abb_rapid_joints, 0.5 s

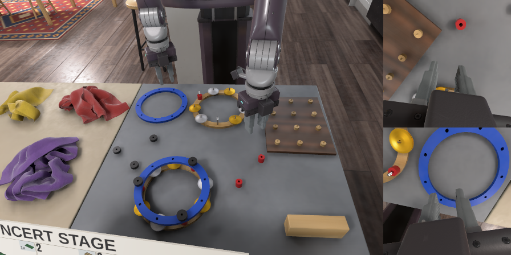R joints 0 36 37 115 -1 -8 -24, 313 -187 106, -1 0 -100, 43 -90 0, 28. L joints -9 57 29 65 -1 29 39, 512 117 83, 0 1 -100, 48 -88 -1, 30. Torso joints 799. Base. Camera 1015 57 592, -68 -17 -71, -14 98 -10
T_ROB_R: MoveAbsJ [-0.3,36.5,36.7,115.1,-0.8,-8.1,-24.2], vmax, fine, tool0;
T_ROB_R: g_MoveTo 28.2;
T_ROB_L: MoveAbsJ [-9.3,56.7,29.3,64.8,-0.7,29.4,38.7], vmax, fine, tool0;
T_ROB_L: g_MoveTo 30.0;
Set_torso [799.0];
Set_base [0.0,0.0,0.0];

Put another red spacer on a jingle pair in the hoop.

T_ROB_R: MoveAbsJ [-0.4,36.5,36.8,115.1,-0.4,-8.1,-24.5], vmax, fine, tool0;
T_ROB_L: MoveAbsJ [-12.1,68.6,21.0,51.5,-0.6,38.5,61.3], vmax, fine, tool0;
Set_base [-0.2,-0.2,0.0];
